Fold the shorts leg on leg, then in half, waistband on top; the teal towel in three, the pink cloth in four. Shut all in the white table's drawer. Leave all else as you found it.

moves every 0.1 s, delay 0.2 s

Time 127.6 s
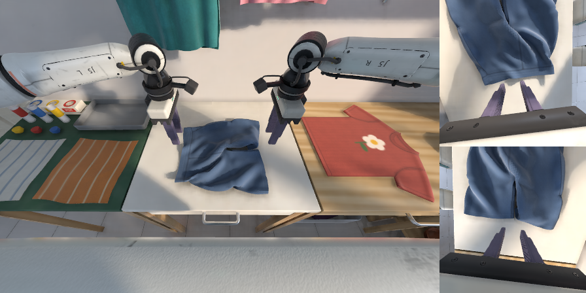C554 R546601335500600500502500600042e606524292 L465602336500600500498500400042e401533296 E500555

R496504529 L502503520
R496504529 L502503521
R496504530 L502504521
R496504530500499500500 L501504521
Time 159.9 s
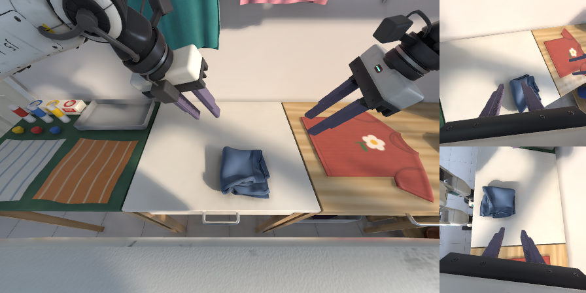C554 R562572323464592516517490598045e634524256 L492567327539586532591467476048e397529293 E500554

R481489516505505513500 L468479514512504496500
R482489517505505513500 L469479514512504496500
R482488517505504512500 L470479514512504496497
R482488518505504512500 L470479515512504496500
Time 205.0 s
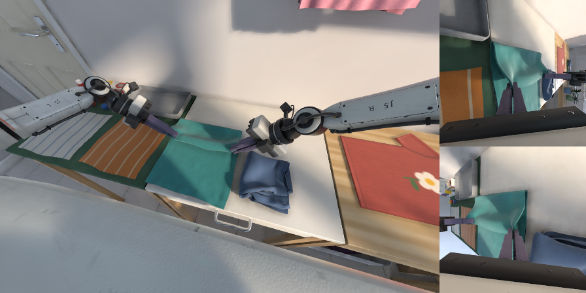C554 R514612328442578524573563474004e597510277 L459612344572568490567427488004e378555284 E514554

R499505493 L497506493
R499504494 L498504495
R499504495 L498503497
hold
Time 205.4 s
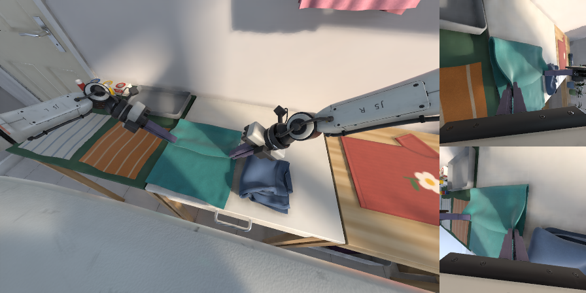C554 R513615324446581523578559479004e591506279 L458614340572569489567427482004e377554282 E514554

hold
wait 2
R501500500500500500506 L499500501501500500505
hold
hold
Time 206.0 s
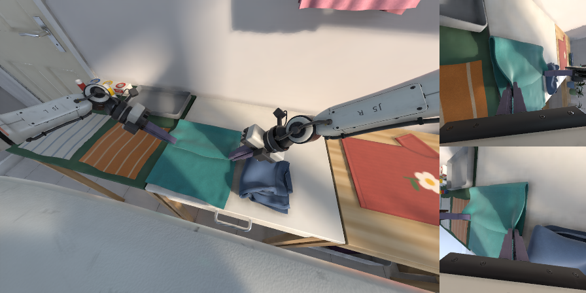C554 R513616323446581523578559479004e591506279 L458615340572569489567427482004e377554281 E514554

hold
hold
R500499500500500500497
hold
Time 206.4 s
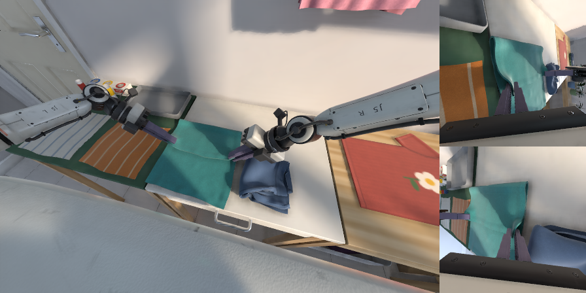C554 R513616323446581523578559479010e591506279 L458615340572569490567428482009e376554281 E514554

hold
R499500501500500500509
hold
R500500500
hold
R500500500500500500510 L500500499500500500510
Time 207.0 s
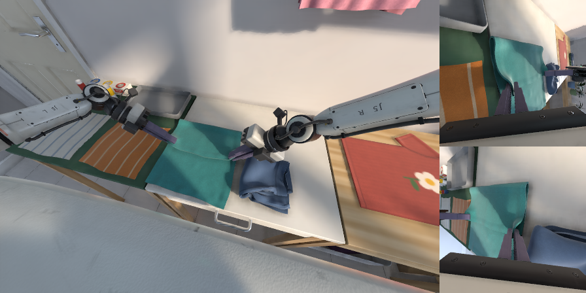C554 R513616323446581523578558479009e591506279 L458615340572569490567428482009e377554281 E514554

R500500500
L500499500
R500499500
hold
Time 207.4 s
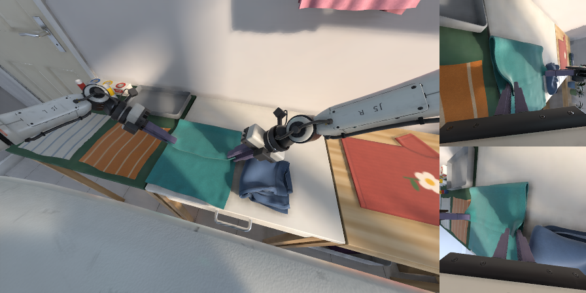C554 R513616323446581523578558479019e591506279 L458615340572569490567428482009e376554281 E514554

R503497499 L496498501
R506494498 L491495502
R509490497 L485492504
R511488496500500500503 L480490506500500501503
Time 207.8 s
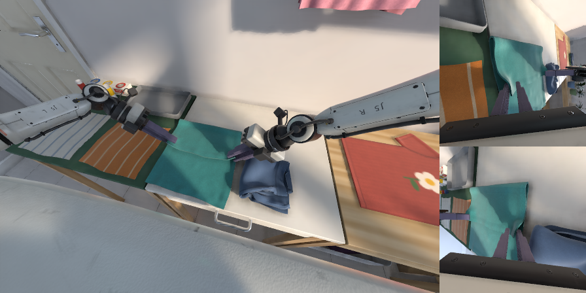C554 R513615323446581523578559479019e591505278 L457615340572569490567428482019e376553281 E514554

R512486498 L481489505
R509487498499500500504 L486489503500501500504
R504489498501495497500 L492490501502505501500
R501491497502488494500 L496492499506511504500
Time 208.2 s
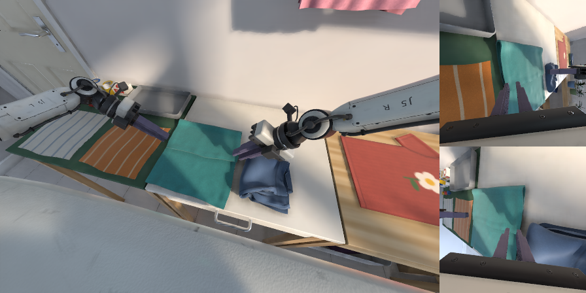C554 R518610322446581523578559479019e596502274 L450610342571569490567428482019e375551280 E514554

R498491495503484493500 L498493496508515505500
R497491493503484493503 L499493493508515505503
R496491490503484493500 L498493490508515505500
R495492488503484493500 L497493489508515505500
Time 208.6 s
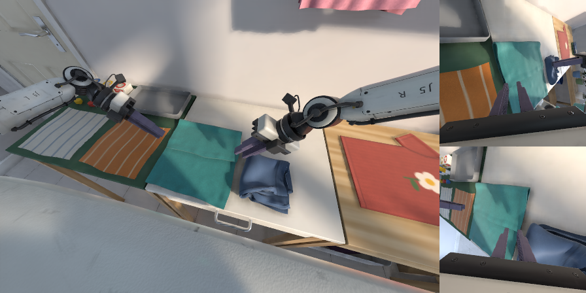C554 R519606320449584517584553492023e596499272 L447607341567573485566433467023e376550281 E514554

R495492486503484493500 L497493487508515505500
R494493485503484493503 L497494485508515505503
R494493484503484493500 L497494485508515505500
R493494483503484493500 L496495485508515505500
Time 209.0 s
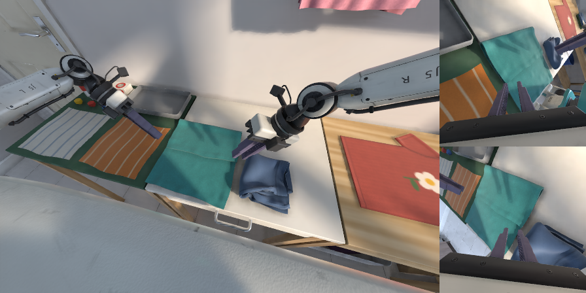C554 R517602315455589510589543516026e593495272 L446603337557580481561443445026e376549282 E514554

R494495483503485493500 L496496484508515504500
R493496483503485493503 L496496483508515504503
R493497483503484493500 L496497484507515505500
R494498484502484493500 L497499485507515505500
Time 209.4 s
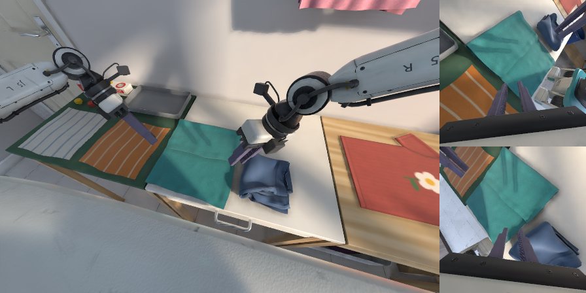C554 R514599308463593504586533539029e587490271 L444601330546586480550456425029e374546280 E514554

R494500486502485494500 L498500486508515505500
R494501486503485494500 L498501485508515505500
R493503485503485493500 L498502485507514504500
R493505485503485493503 L499504485507514504503
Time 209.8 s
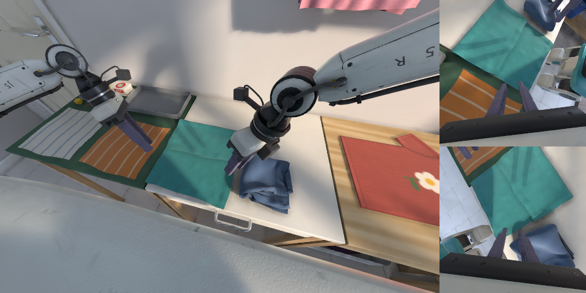C554 R511599301472596500577522559032e581487272 L443601323535592481534469411032e372543277 E514554

R492507485503485493500 L501505484507514504500
R493508485503485494504 L501506484508514505505
R493510485503485494500 L501508483508515505500
R492511485503485493505e470496500 L502509483507515504500
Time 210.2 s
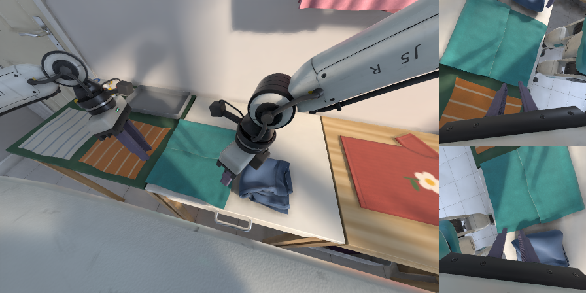C554 R508601295483599500563511577032e572485272 L443602316525596486515482403035e371541275 E514554

R492512484503485493500e467497500 L503510482507514504500
R492513484503485494500e470500500 L502511482507513504500
R495510489501490496500e487506505 L502508488505509503500
Re509514511
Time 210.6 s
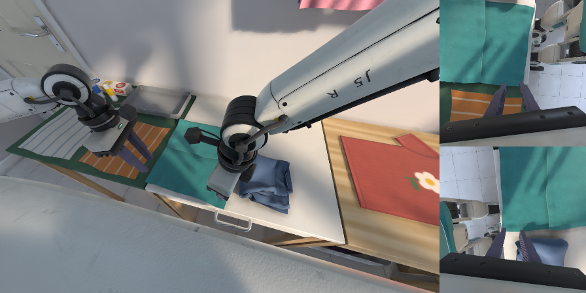C554 R505605289492600501547503588037e559483273 L443605310517598492496493400037e370539273 E514554

R500500500500500500500e522520515
Re524523516
Re523525516 L500499500500500500500
Re522528515 L500500500
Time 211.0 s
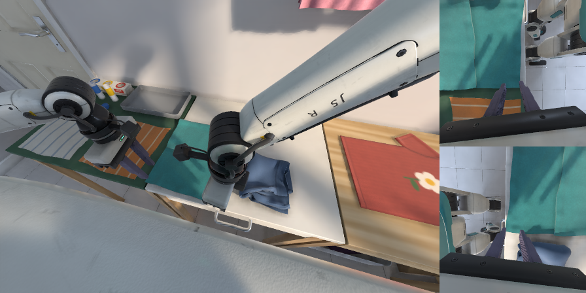C554 R503608285497600502536499593037e560488277 L444608306512599497486499401037e370539272 E514554

R500501500e520530513 L500501499
R497506495501495498500e505527512 L501505493502505502500
R494512489502489495500e485517509 L502509487506511504500
R494510490502490496500e481507505 L501508489505509503500
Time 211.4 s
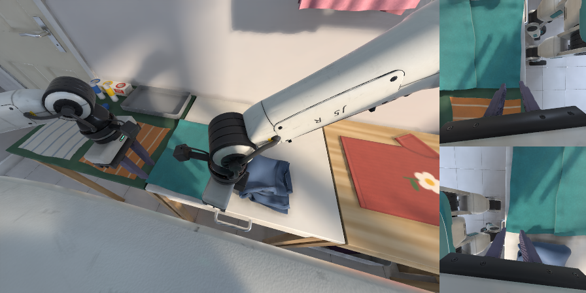C554 R503608285497600503536499593037e569500283 L444608306512599497486499401037e370539272 E514554

R497504495e491501501 L500503495
Re498500500
L501500500500500500500
hold
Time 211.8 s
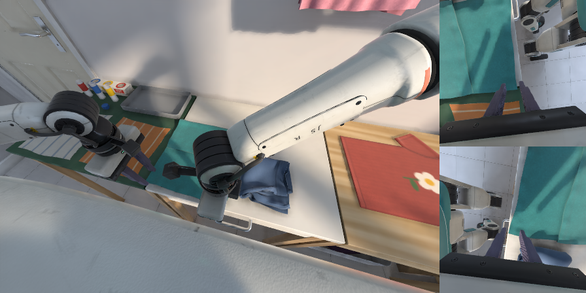C554 R501612282501600505525495597037e565505286 L445611302508600501475503403037e370539272 E514554

L500501500
R500505501 L499505500
R500511501 L499511500
R499514501 L499513501
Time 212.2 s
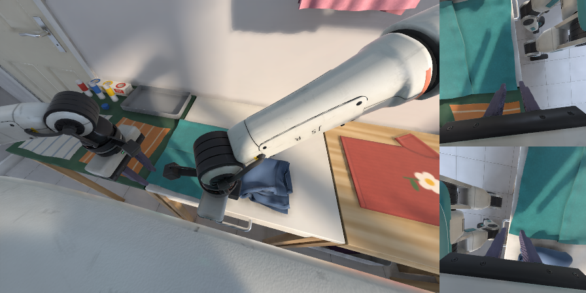C554 R501612282501600505525495597037e565505286 L445611302508600501475504403037e370539272 E514554

R500513501 L499513500
R500510501 L500511500
R500509501 L500510500
R500508501 L500508500
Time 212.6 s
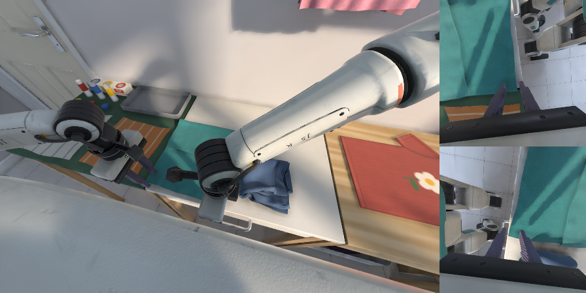C554 R501617282501600504525495597037e563508287 L444616302508600501475503403037e370540272 E514554

R500506500 L500507500
R500503500
hold
R500501500 L500501500
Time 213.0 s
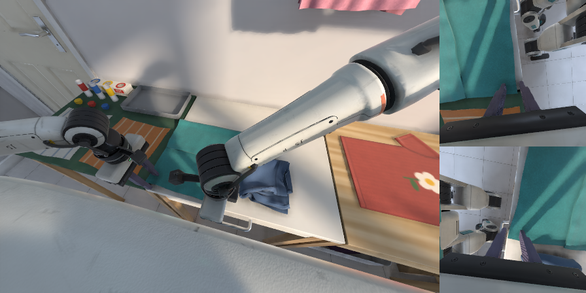C554 R501620282501600505525495597037e562510288 L444620302508600501475503403037e370541272 E514554

R500501500500500499495 L500501500500500500495
hold
R500500500500500500500
hold
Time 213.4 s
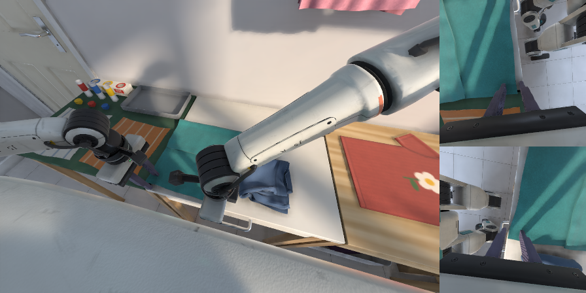C554 R501620282501600505525495597037e562510288 L444620302508600502475504403037e370541272 E514554

hold
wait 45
R500501500500500500492 L499501499499500500493
hold
L500501500500500500494
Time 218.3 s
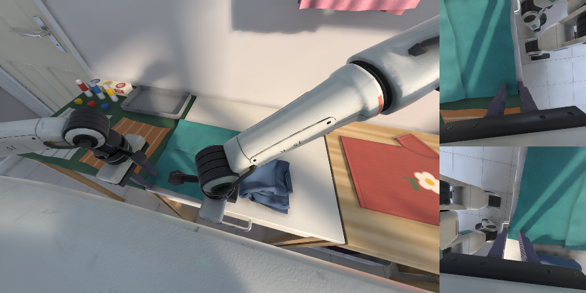C554 R501620282501600505525495597033e562510288 L444620302508600502475504403032e370541272 E514554

hold
hold
hold
R500501499500500500493 L499501499499500500493
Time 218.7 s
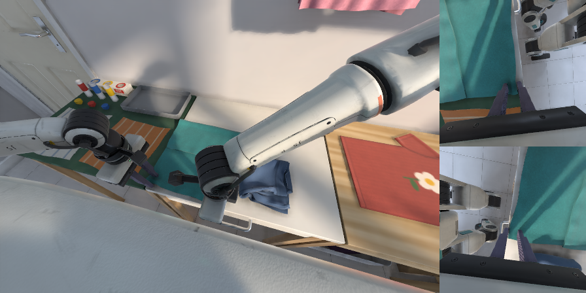C554 R501620282501600505525495597025e562510288 L444620302509600502475504403025e370541272 E514554

hold
R500501500
hold
L500501499
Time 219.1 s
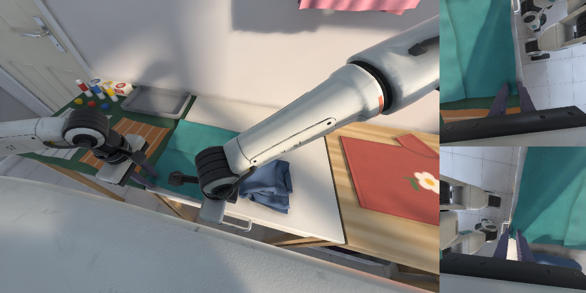C554 R501620282501600506525494597019e561510288 L444620302509600502475504403026e370541272 E514554

hold
R500501500499500500494 L500501499499500500494
hold
hold
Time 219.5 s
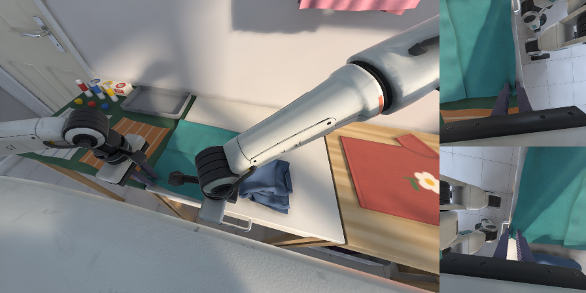C554 R501620282501600505525494597019e561510288 L444620302509600502475504403013e370541272 E514554

hold
hold
hold
R500501500500500500495 L500502499500500500495
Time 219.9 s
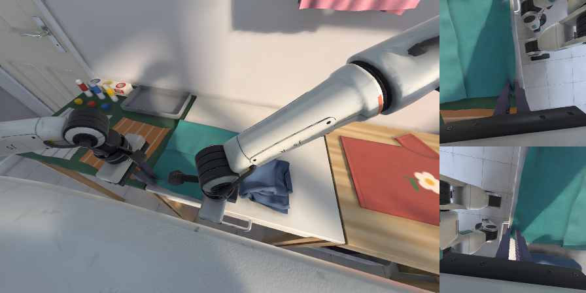C554 R501620282501600505525495597013e562510288 L444620302509600502475504403013e370541272 E514554

hold
hold
hold
hold
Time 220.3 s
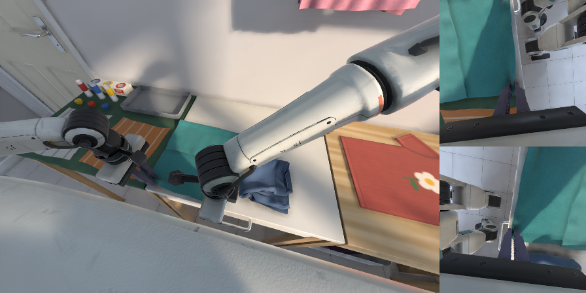C554 R501620283501600505525495597007e562510288 L444620302509600502475504403011e370541272 E514554

hold
R500501499500500500495
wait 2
R500501500
hold
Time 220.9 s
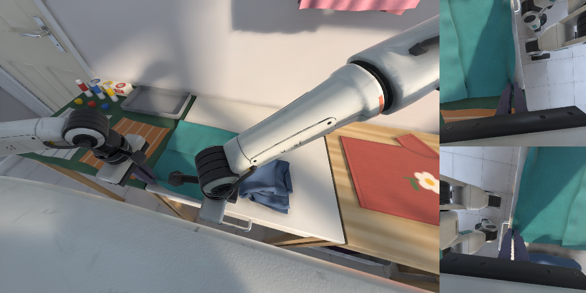C554 R501620282501600505525494597007e561510288 L444620302509600502475504403007e370541272 E514554

hold
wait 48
R501498503 L500498501
R502494506 L501495504
R502491510 L502492508
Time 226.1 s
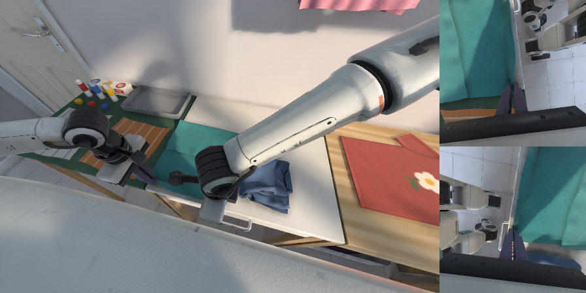C554 R501620282501600505525495597003e562510288 L444620302509600502475504403007e370541272 E514554

R502490511 L502490510
R503489512 L502489511
R504487513500500500500 L502489512
R504484515499500501500 L503486513499500501500
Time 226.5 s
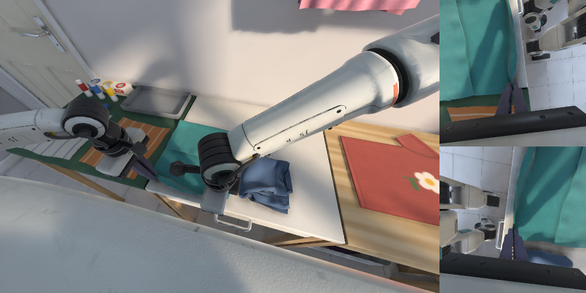C554 R502616286501600505525495597003e564509287 L445616306509600502475504403007e371542273 E514554

R504480517498500503500 L504482515497500501500e508507516
R505476520497500503500 L505478518
R506473522497500503500 L505475520497500500500
R506472524498499503500 L505474521497501501500
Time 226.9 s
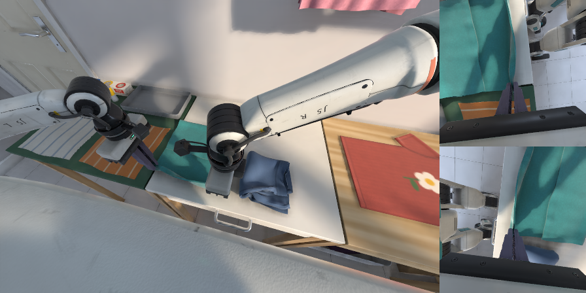C554 R504608293498600503525498597003e571507286 L446609312508600499475501403007e373545278 E514554

R507472525498499503500 L506474523497501501500
R507474526497500502500 L506476523497500501500
R507477525497500502500 L506479523497500501500
R506483524498500503500 L505485522497500501500e517498521
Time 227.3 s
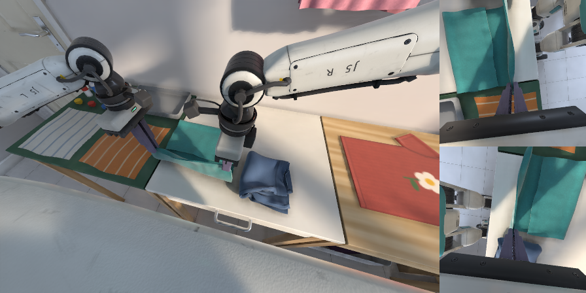C554 R507596304494600499525502597003e579506283 L449598322507600494474497404007e379548288 E514554

R507489523498500503500 L505490521498500501500e513492517
R506495521 L505495520499500500500e510491513
R505499519 L505499518e507493509
R505501518 L504500518e507495508
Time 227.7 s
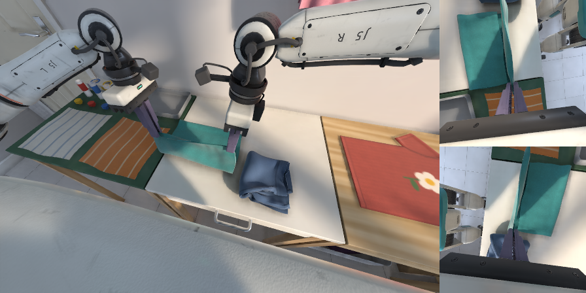C554 R510589313490599496524507597003e582507283 L451592330506599490474492404007e387547297 E514554

R505501519 L504501518e509495509
R506504520499500502500 L505503519499500501500e510495510
R506507521497499504500 L505506520497501501500e516497514
R506512522497499505500 L506510521496501501500e517498514
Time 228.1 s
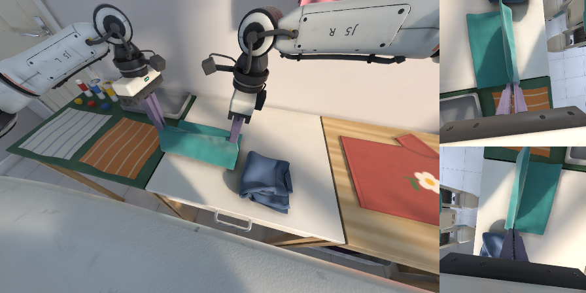C554 R512589323490599495524507597003e581510284 L453592339506599489474491404007e391545301 E514554

R505516522497500505500 L506515522496500501500e517497513
R506521522496500504500 L505518522496500501500e519500513
R506523523497499504500 L505520522496500500500
R505524522497499504500 L505521521497500501500
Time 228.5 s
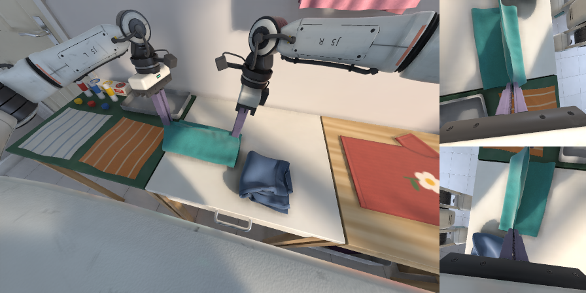C554 R515595332482598489523515596003e580517287 L456597348505598483474484405007e398543308 E514554

R505523521497500504500 L505521520497501501500
R505521519497500504500 L504519518496501501500
R504519517497500504500 L503517515497500501500
R503516514 L503514513499500501500
